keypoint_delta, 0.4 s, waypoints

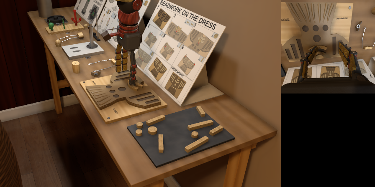R -51 515 999, -6 99 11, -44 -13 89, 82. Camera 579, 0 52 86, 100 0 0

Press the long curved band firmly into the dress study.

R497508501497503507498497507
